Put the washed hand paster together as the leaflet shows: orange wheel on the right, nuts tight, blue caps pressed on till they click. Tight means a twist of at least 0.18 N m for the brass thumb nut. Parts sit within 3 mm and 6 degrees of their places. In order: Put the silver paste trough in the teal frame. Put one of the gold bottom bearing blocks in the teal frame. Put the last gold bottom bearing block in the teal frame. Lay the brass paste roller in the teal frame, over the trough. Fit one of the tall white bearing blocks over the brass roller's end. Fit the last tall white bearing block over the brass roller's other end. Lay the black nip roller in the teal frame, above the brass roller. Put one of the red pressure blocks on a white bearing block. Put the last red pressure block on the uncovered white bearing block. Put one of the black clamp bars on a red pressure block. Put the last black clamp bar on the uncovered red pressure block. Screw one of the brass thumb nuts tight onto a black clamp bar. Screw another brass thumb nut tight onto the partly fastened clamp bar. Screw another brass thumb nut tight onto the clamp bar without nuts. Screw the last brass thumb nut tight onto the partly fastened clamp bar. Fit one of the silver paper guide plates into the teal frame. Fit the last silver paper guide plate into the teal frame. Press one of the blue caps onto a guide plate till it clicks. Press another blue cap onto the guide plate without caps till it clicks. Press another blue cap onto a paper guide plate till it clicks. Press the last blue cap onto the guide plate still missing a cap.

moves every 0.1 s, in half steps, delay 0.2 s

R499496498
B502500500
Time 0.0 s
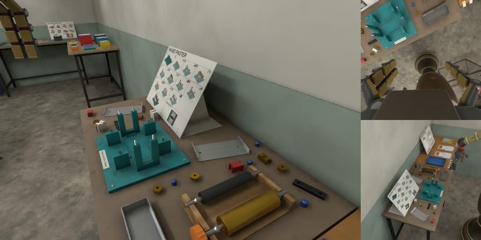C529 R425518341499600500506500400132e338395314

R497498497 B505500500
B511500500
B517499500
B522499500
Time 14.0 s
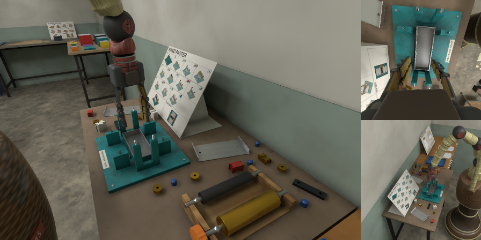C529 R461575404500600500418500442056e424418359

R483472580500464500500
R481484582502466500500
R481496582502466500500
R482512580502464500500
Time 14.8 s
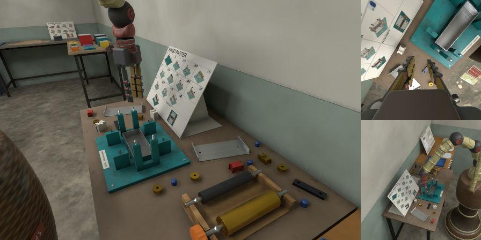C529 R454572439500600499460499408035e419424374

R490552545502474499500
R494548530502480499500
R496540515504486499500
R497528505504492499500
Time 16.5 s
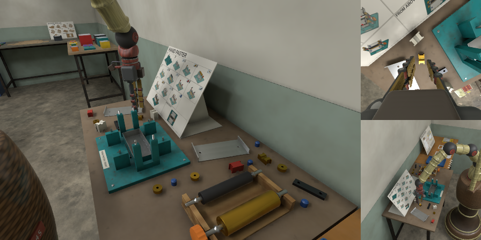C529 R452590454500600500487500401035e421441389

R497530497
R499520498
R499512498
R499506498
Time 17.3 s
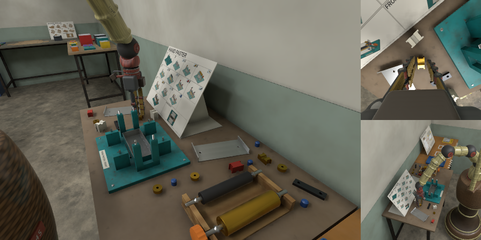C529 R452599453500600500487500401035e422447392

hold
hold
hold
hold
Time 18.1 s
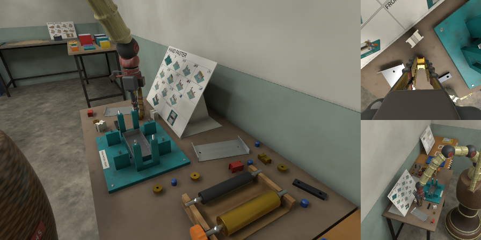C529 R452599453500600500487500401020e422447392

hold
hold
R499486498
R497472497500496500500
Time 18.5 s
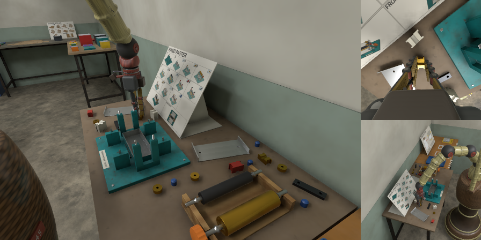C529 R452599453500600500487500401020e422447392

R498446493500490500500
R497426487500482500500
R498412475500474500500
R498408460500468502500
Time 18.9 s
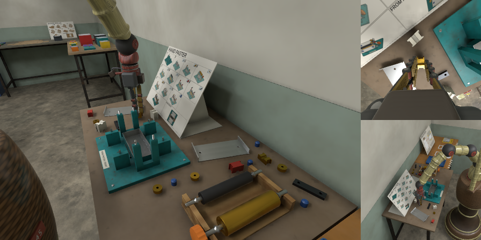C529 R452594453500600500490500400020e421443390

R498414444500466502500
R498424429498466501500
R498440419498466501500
R497452415498468500500
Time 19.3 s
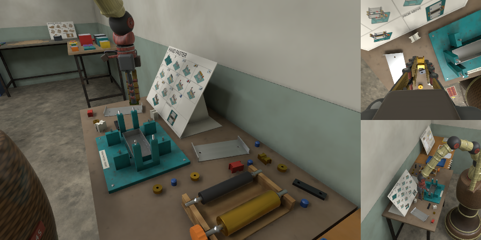C529 R452575445500600501513501401020e418428379

R497468417498472500500
R497482425498476500500
R498500442498482501500
R498512460498488501500
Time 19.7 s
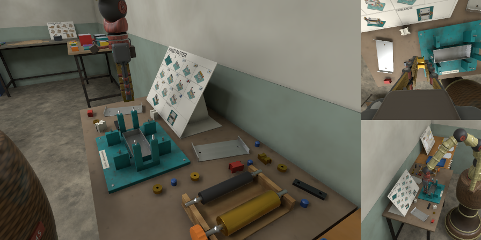C529 R451565428500600501536501407020e415417365

R499516479
R498512491
R497504497
R497498497
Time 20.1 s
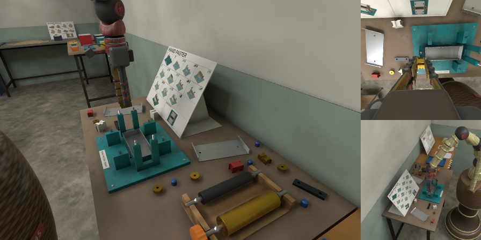C529 R451567419499600500544501410020e416416362

hold
hold
hold
hold
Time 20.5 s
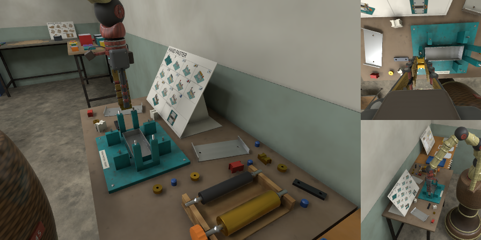C529 R451568419499600500544500410020e416416362

hold
R499504498500500498500
R497510497
R497514497500500498500
R498512500
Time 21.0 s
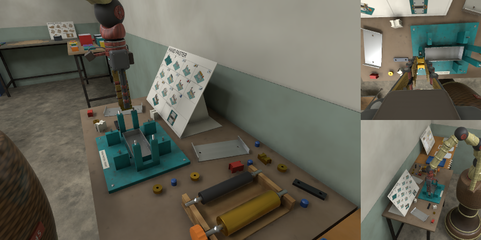C529 R451569418499600500544500410020e416416363

R498512500
R499510498
R499516498
R499524498
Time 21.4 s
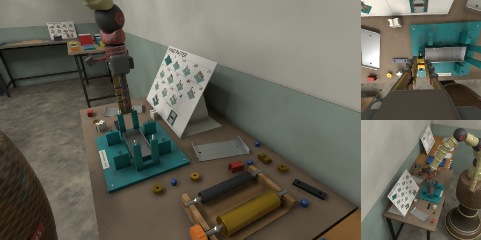C529 R451573419500600500544500410020e417418365

R499536498
R499542498
R499544498
R499540498
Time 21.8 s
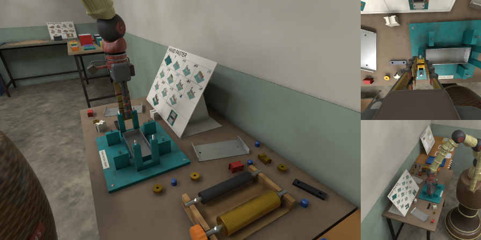C529 R451580419500600500544500410020e419422368

R499532498
R499524498
R499514498
R499508498
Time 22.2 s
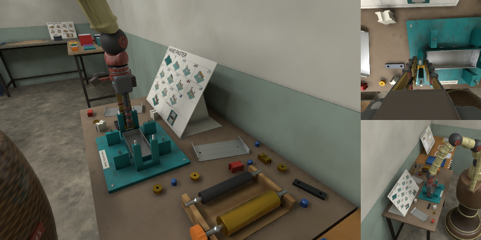C529 R451589418500600500544500410020e422428372

hold
R499498498500500500510
R499496498500500500508
hold
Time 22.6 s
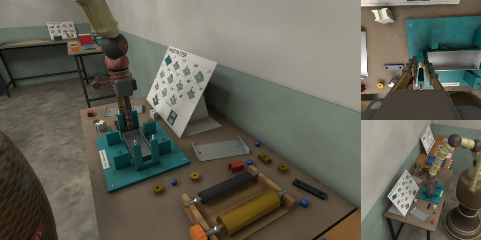C529 R451591418500600500544500410020e423430374

hold
hold
hold
hold
hold
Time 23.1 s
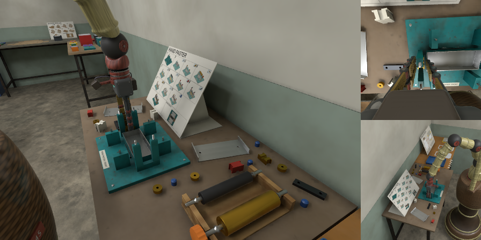C529 R451591418500600500544500410029e423430374

R498484500
R498470500
R497446497
R497426495500500500508
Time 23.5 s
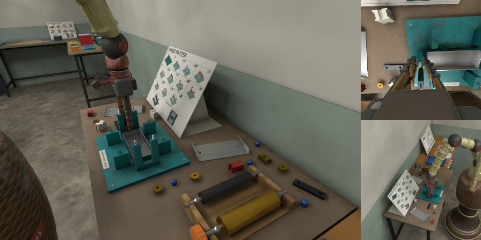C529 R451590418500600500544500410028e422429373

R499412498
R505412497500498500500
R532424488500488500500
R562440477498478500500
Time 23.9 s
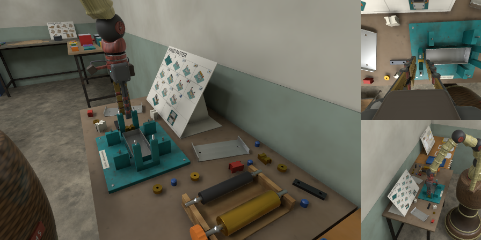C529 R451576418500600500544500410028e418420366

R586462470498472500500
R598484465498468500500
R598498463498466500500
R598504465498464500500
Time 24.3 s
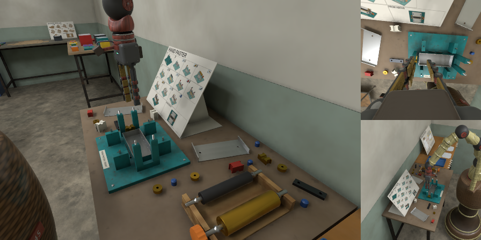C529 R463563414500600501557500418036e420415358

R596510465499464498500
R596514465500462498500
R592514464500462498500
R592516464499464498500
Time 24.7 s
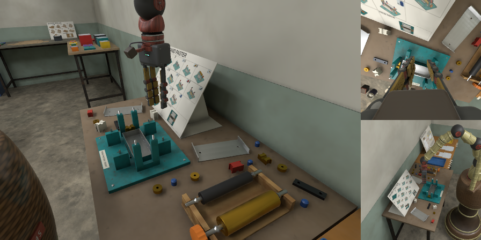C529 R484565407499600500576501435036e431419356

R591518466499464498500
R589518467499462498500
R589518467500462498500
R589520467501464496500
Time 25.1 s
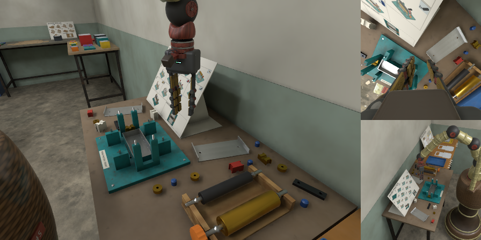C529 R505569399499600500591501459036e444425354

R589520467499464496500
R589522465499462498500
R593522466500464498500
R596524465500464498500
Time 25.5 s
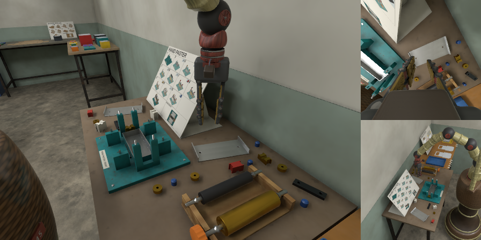C529 R525574392499600500599501486036e456434352

R594524464500464498500
R592524464500466498500
R583524468499472496500
R573524471499478496500
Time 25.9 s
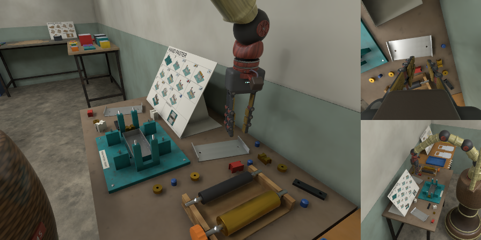C529 R546580385499600500599501514036e468447349

R555524479500482498500
R539522483500486498500
R519518490
R507512496
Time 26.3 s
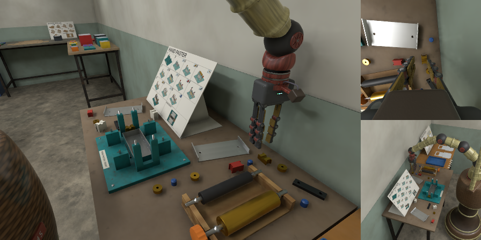C529 R562586379499600500595501532036e478460346

R500506498
R499500498
hold
hold
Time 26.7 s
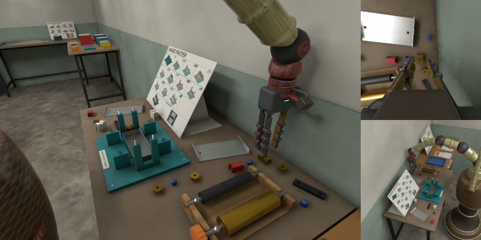C529 R565590378500600500594500534036e480464346

hold
hold
hold
R497494497
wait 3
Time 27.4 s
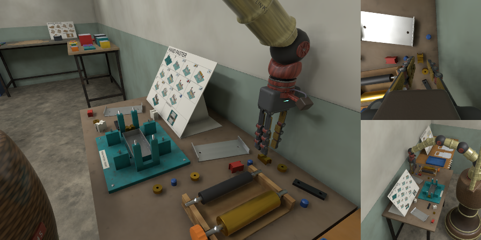C529 R565590378500600500594500534036e480464346

R496510499
R494524499
R492534498
R496532499
R497524497
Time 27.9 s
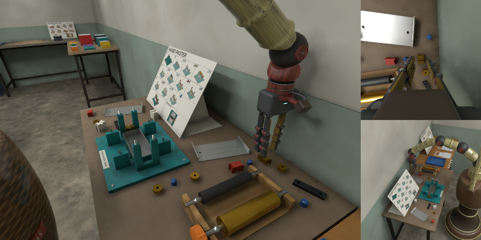C529 R564593377500600500594500534036e480465346

R497514497
R499502498
hold
R498496500500500500474
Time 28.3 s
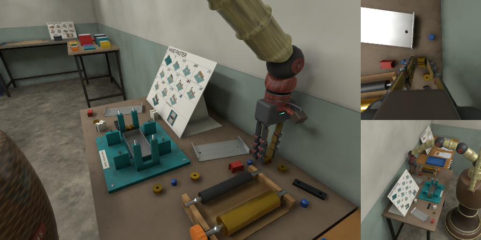C529 R564599377500600500594500534036e481469347

Re509510504
hold
R497496497
hold
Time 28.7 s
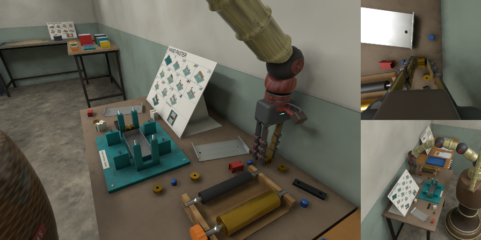C529 R564599378500600500594500534036e481469347

hold
hold
hold
hold
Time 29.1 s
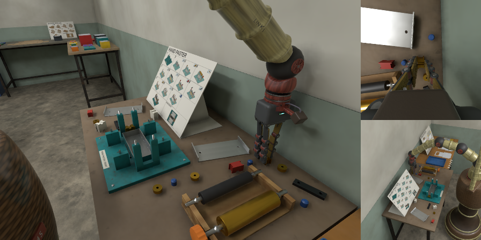C529 R564599378500600500594500534020e481469347

hold
hold
hold
R499484498
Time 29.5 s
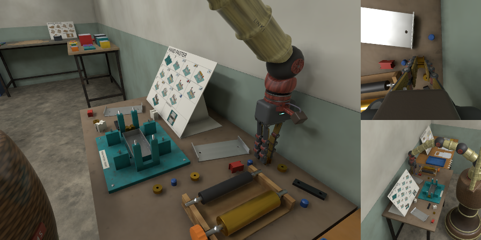C529 R564599378500600500594500534020e481469347

R495466497500504498500
R484440498500516498500
R468422496500526500500
R448418495500532502500
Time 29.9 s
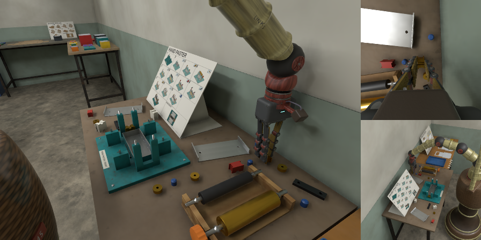C529 R564596377500600500594500533020e481466347

R432426493500536502500
R421440492500538502500
R417450493500538502500
R415460493501538502500
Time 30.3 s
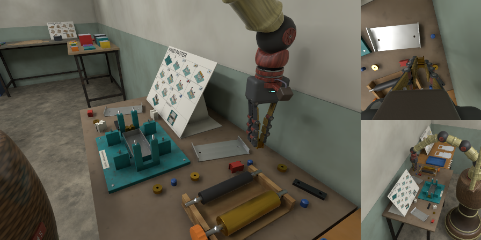C529 R554581377501600500599499511020e472449345

R418464491501538502500
R418468491500538502500
R415472493499538504500
R415476493500540502500
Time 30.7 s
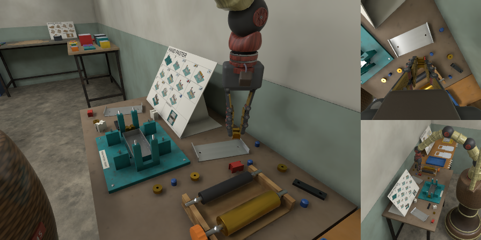C529 R537572376501600500598499482020e461434343

R416480491500540502500
R413482492500538502500
R413484492500538502500
R411484492500538502500
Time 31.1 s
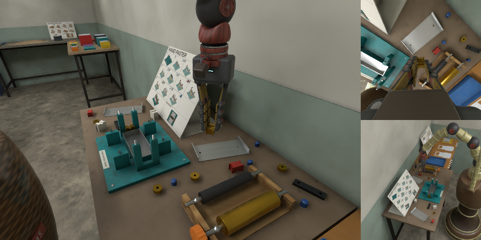C529 R519567375501600499589499454020e450423342

R409486491501538502500
R407488491501538502500
R405492490500538502500
R407496491500534502500
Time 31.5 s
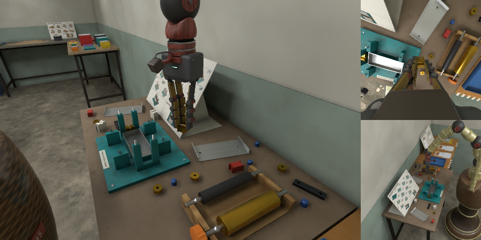C529 R500565373500600499572499431020e438416340

R413500492500530502500
R430506492502524500500
R448510493502518500500
R472512495500510502500
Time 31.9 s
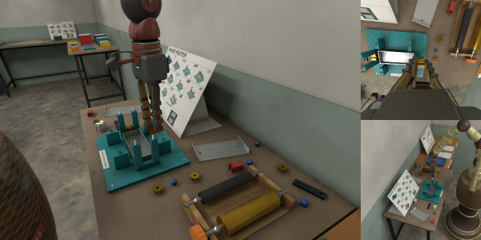C529 R480564372500600499552499415020e427410338

R490512498
R500506500
hold
R497496497
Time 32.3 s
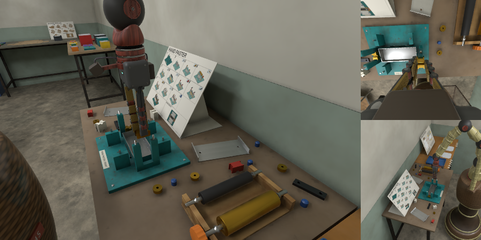C529 R474567372499600499544499410020e426410339

hold
hold
hold
R500498498
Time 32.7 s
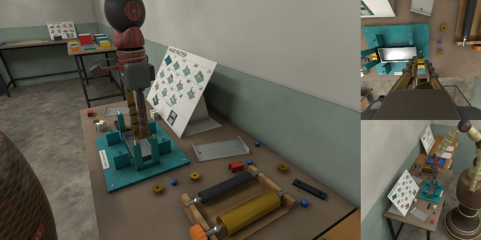C529 R473568372500600499544499410020e426410339

hold
R500496498
hold
hold
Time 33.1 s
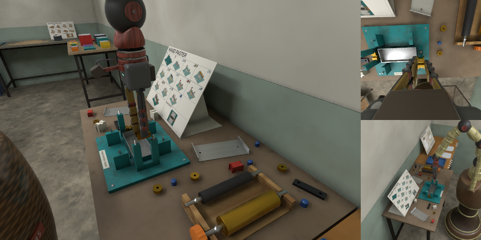C529 R474568372499600499544499410020e426411339

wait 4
R499504498
R499512498
R499514498
R500512498
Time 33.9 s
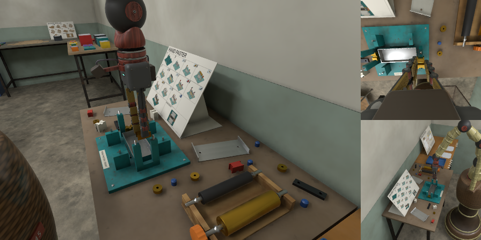C529 R474569372499600499544499410020e426411339

R499510498
R497512497
R497516497
R499524498502500500500
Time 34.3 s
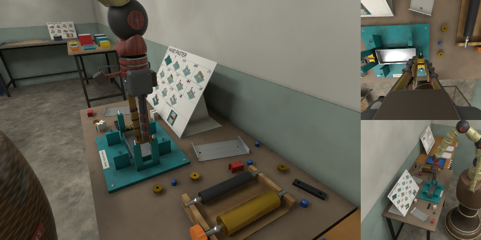C529 R474572372499600499544499410020e429413341

R499534498
R499542498
R498546500
R496542499
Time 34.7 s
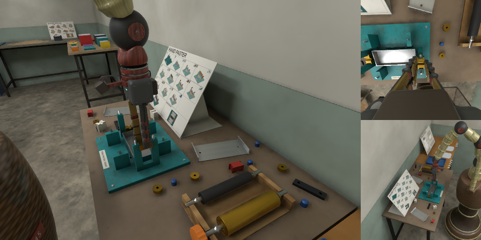C529 R474578371499600499544500410020e433416343

R498532500
R496522499
R498514500
R498508500
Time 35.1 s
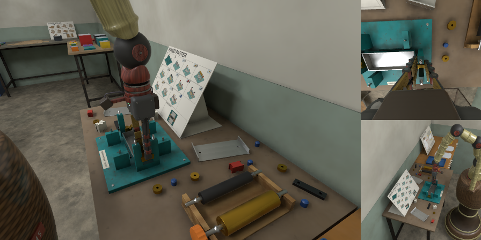C529 R474588371499600499544500410020e438423347

R498502500
R498498500500500500510
R498498500500500500508
hold
